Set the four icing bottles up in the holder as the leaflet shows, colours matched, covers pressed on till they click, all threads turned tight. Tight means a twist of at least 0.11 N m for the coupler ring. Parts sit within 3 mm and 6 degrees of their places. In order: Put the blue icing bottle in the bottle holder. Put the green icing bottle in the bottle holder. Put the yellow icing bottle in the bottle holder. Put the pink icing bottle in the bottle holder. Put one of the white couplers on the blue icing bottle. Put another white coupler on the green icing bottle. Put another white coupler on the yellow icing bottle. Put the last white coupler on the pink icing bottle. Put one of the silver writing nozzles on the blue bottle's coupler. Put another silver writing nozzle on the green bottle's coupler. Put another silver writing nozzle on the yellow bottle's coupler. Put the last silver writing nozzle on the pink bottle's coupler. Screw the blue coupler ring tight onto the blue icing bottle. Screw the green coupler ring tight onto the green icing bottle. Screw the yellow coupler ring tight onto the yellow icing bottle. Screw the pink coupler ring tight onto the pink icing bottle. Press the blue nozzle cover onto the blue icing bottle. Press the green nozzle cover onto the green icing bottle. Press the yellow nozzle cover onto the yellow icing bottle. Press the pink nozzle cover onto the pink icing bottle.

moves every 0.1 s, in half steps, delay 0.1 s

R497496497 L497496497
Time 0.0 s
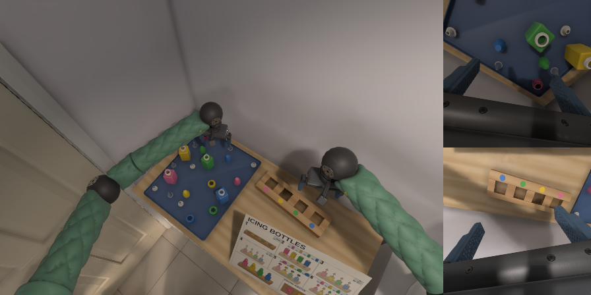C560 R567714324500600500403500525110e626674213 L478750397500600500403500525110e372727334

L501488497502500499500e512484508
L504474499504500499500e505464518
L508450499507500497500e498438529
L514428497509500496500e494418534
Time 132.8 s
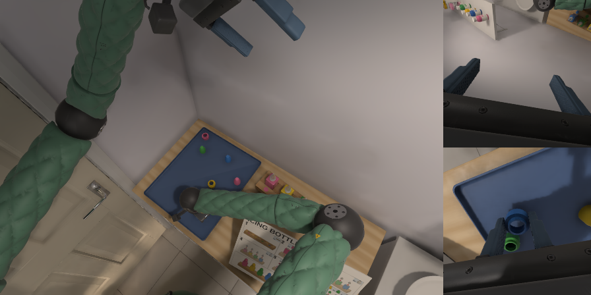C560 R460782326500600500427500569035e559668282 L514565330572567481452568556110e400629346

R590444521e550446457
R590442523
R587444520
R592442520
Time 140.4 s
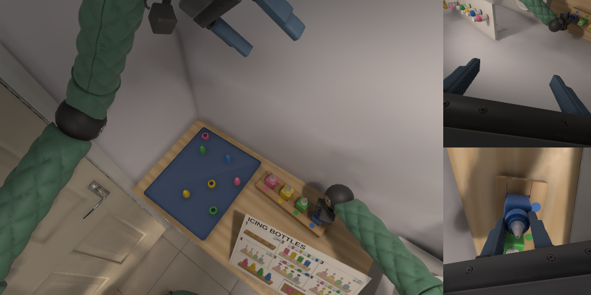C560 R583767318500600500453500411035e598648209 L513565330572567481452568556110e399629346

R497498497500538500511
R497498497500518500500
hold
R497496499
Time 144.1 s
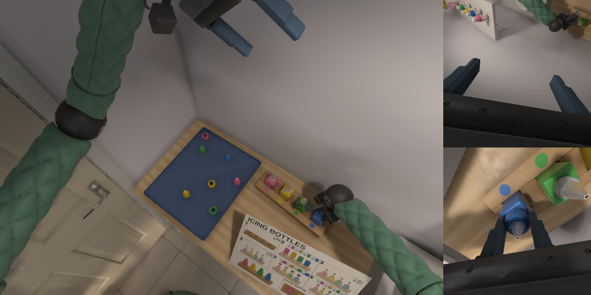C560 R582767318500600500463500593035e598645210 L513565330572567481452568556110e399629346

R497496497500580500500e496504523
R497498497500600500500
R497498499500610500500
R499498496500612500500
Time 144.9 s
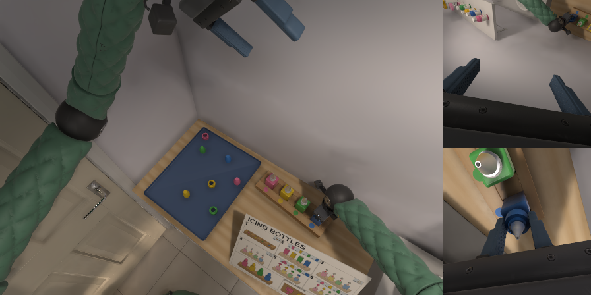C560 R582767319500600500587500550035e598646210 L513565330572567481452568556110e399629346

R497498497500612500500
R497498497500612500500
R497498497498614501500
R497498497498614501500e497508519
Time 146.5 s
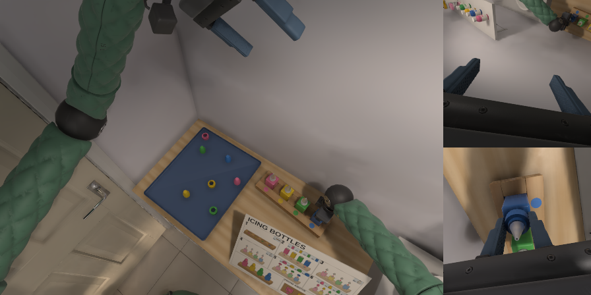C560 R583768318500600500435500424045e598648209 L513565330572567481452568556110e399629346

hold
R497494497500496500500
R497494497500476500500
R497496497500452500500
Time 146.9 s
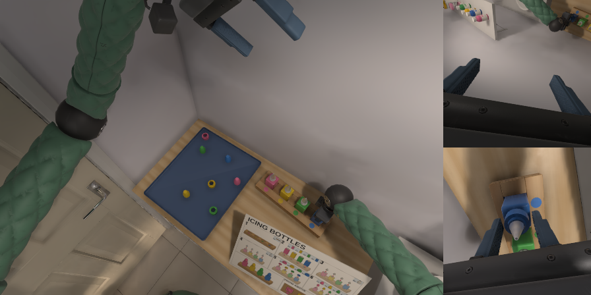C560 R582768318500600500436500423046e598648209 L514565330572567481452568556110e399629346

R497496499500422500500
R499496498500398500500e496504523
R497496499500388500500
R497496499499386498500
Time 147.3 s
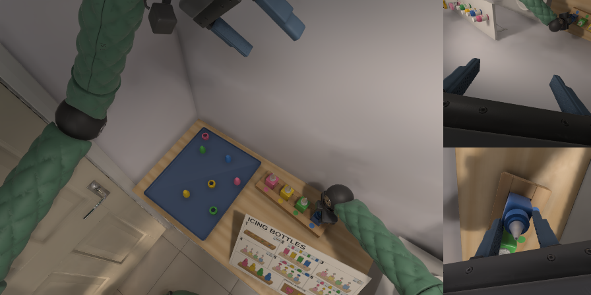C560 R583768318500600500490500400046e598648209 L513565330572567481452568556110e399629346

R497496497499384498500e497500520
R497496497500386500500
R497494499500386500500
R497496497500388500500e496502523
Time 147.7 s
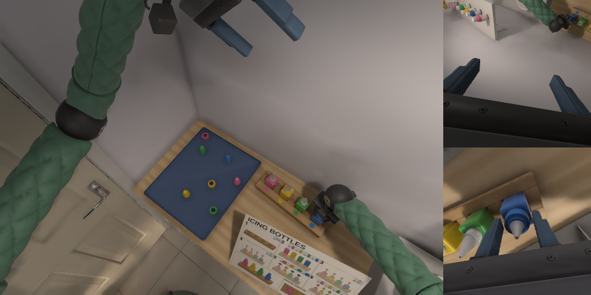C560 R582768318500600500566500425046e598647209 L513565330572567481452568556110e399629346

R497496499500384500500
R497496499500384500500
R497498499500386500500
R497496497500386500500e497500520
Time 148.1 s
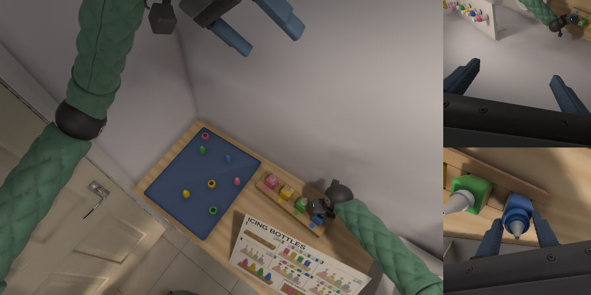C560 R583768318500600500600500498046e598647210 L513565330572567481452568556110e399629346

R497496497500386500500
R497494499500386500500
R499496498500386500500e497502519
R497496497500384500500
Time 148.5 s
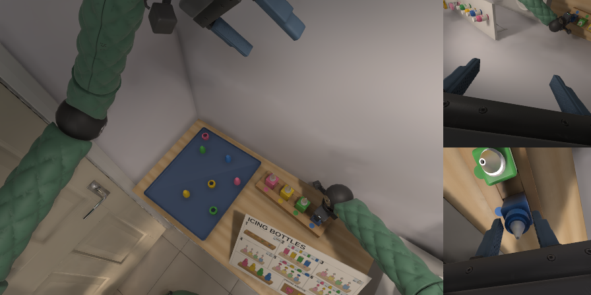C560 R583767318500600500570500572046e598646210 L513565330572567481452568556110e399629346

R497496497500388500500
R497498497500390500500e496506523
R497496499500404500500
R497494499500424500500
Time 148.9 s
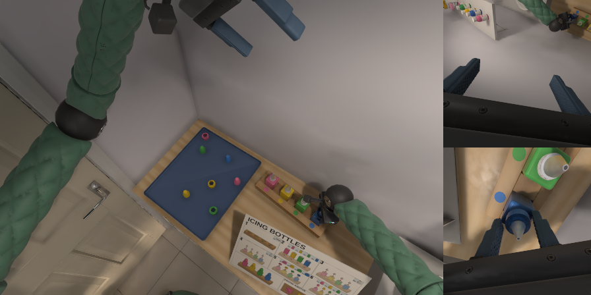C560 R582768318500600500497500600046e598646210 L513565330572567481452568556110e399629346

R497496499500446500500
R497496499500468500478
R497496499500484500500
R497496497500492500500
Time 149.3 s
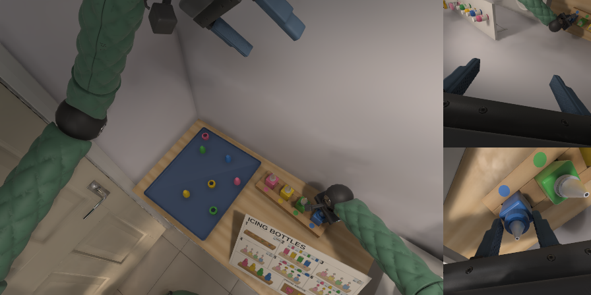C560 R582768319500600500463500593046e598646210 L513565330572567481452568556110e399629346

hold
hold
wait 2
R497496499499524498500e496502523
R497496499499550498500
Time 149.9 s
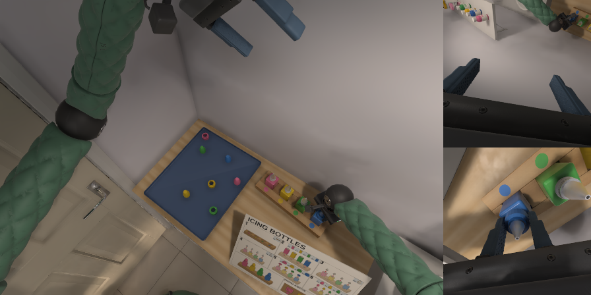C560 R582768318500600500461500592035e598646210 L513565330572567481452568556110e399629346

R499496498500578500500
R499498496502598499500e497508519
R499498496500610500500
R497496497500612500500
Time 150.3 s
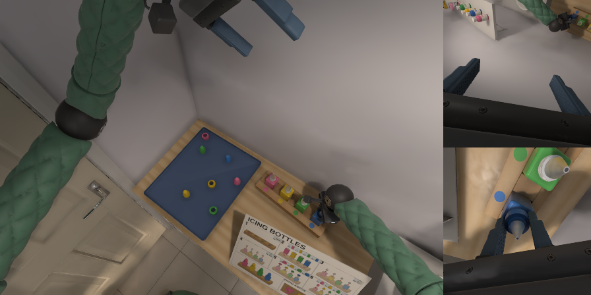C560 R583768318500600500512500599035e598646210 L513565330572567481452568556110e399629346

R497496499500612500500e496508523
R497496499500612500500
R497496499500612500500
R497498497500610500500e497510519
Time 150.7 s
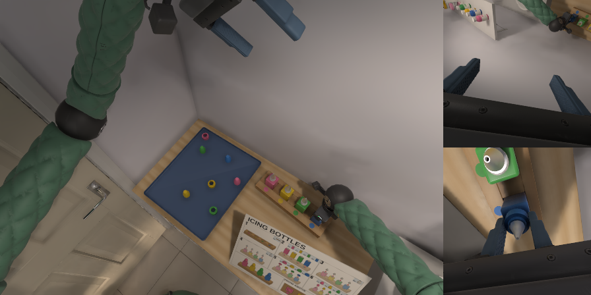C560 R583768319500600500580500560035e598646210 L514565330572567481452568556110e399629346

R497498497500614500500
R497498497500614500500
R497498497500614500500e496508523
R497498497500614500500
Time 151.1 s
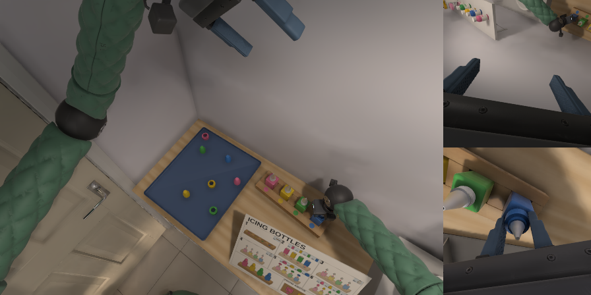C560 R583768318500600500599500485035e598647209 L513565330572567481452568556110e399629346

R497498497500610500500
R497498497500612500500e497510519
R497498497500612500500
R497498497500612500500
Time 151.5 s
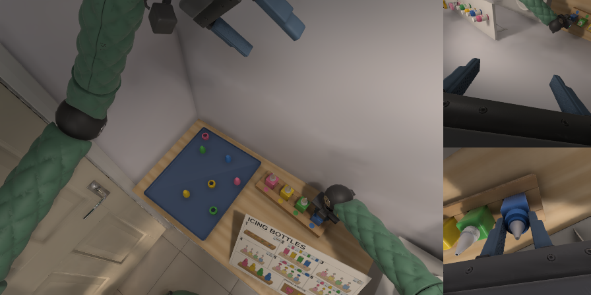C560 R582768318500600500548500412035e598647209 L513565330572567481452568556110e399629346

R497498497500596500500e497508519
R497498499500580500500
R497496499500560500500
R497496499500546500500
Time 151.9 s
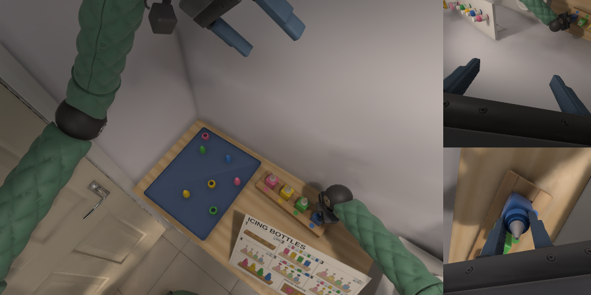C560 R582768318500600500491500400035e598648209 L513565330572567481452568556110e399629346

R497496497500532500500
R497496497500524500500
R497496497500520500500
R497496497500518500500
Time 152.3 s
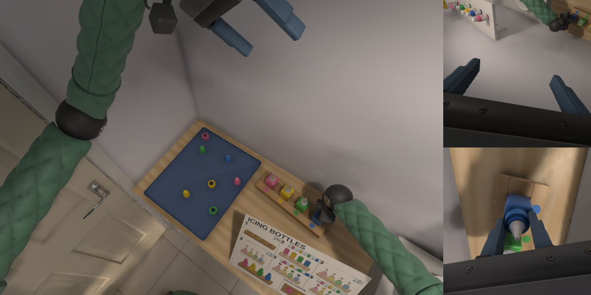C560 R582768318500600500465500406035e598648209 L514565330572567481452568556110e399629346

R497496497500518500500
R499496498500520500500e497500520
R499496498500520500500
R497496499500520500500
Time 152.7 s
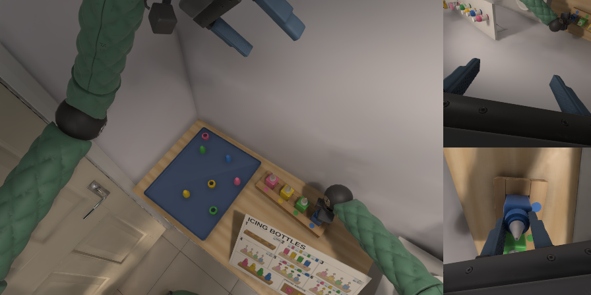C560 R582768318500600500453500412035e598648209 L513565330572567481452568556110e399629346

R497496497500520500500
R497496497500520500500
R497496499500496500500
hold
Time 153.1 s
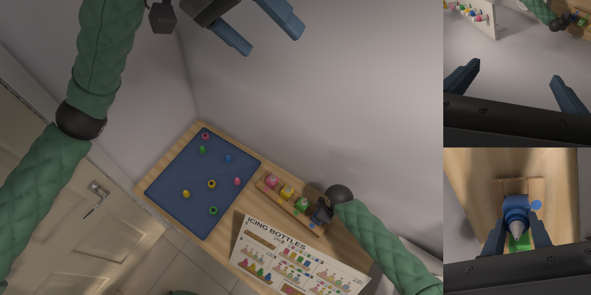C560 R582768318500600500442500419035e598648209 L513565330572567481452568556110e399629346

hold
hold
hold
R497496497500500500511
hold
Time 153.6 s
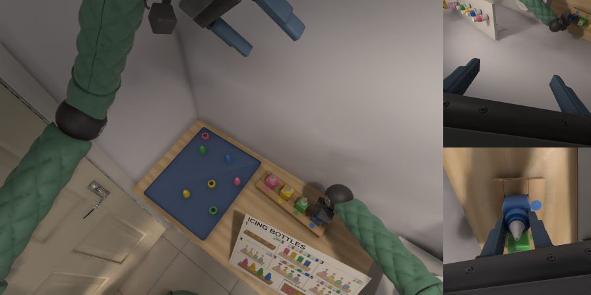C560 R582768318500600500446500416035e598648209 L513565330572567481452568556110e399629346

hold
hold
R497492499502494499500
R497482499502478499500
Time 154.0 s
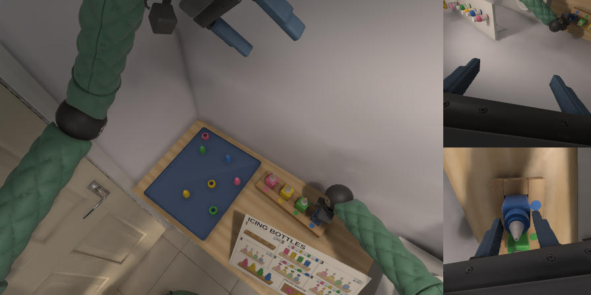C560 R582768318500600500446500416046e598648209 L513565330572567481452568556110e399629346

R497466499499456498500
R499448498499428498500
R495434498500408500500e501484502
R483432500500398500500e500480506
